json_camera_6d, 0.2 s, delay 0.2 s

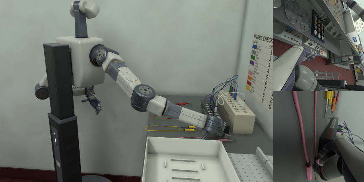R 450 224 1190, 79 51 34, -21 -30 93, 0, tips 15 38 122, 15 62 124, 7 45 63, -10 42 56, -22 42 51. L -303 97 1557, -24 33 -91, -87 -50 5, 96, tips 15 12 123, 21 -106 124, 4 -106 125, -13 -107 122, -28 -104 102. Base. Camera 591, 1 -95 -31
{"right": {"position": [0.450, 0.224, 1.190], "rotation": [-0.576, 0.807, 0.133, -0.211, -0.304, 0.929], "gripper": 0.000, "thumb": [0.015, 0.038, 0.122], "index": [0.015, 0.062, 0.124], "middle": [0.007, 0.045, 0.063], "ring": [-0.010, 0.042, 0.056], "little": [-0.022, 0.042, 0.051]}, "left": {"position": [-0.303, 0.097, 1.557], "rotation": [0.439, -0.801, -0.408, -0.866, -0.498, 0.047], "gripper": 0.096, "thumb": [0.015, 0.012, 0.123], "index": [0.021, -0.106, 0.124], "middle": [0.004, -0.106, 0.125], "ring": [-0.013, -0.107, 0.122], "little": [-0.028, -0.104, 0.102]}, "base": [0.000, 0.000, 0.000]}

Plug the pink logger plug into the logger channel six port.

{"right": {"position": [0.439, 0.193, 1.182], "rotation": [-0.580, 0.784, 0.221, -0.142, -0.364, 0.920], "gripper": 0.000, "thumb": [0.016, 0.042, 0.121], "index": [0.017, 0.054, 0.123], "middle": [0.007, 0.045, 0.063], "ring": [-0.011, 0.043, 0.055], "little": [-0.022, 0.042, 0.051]}, "left": {"position": [-0.302, 0.097, 1.556], "rotation": [0.440, -0.800, -0.408, -0.865, -0.499, 0.046], "gripper": 0.096, "thumb": [0.015, 0.012, 0.123], "index": [0.021, -0.106, 0.124], "middle": [0.004, -0.106, 0.125], "ring": [-0.013, -0.107, 0.122], "little": [-0.028, -0.104, 0.102]}, "base": [0.000, 0.000, 0.000]}
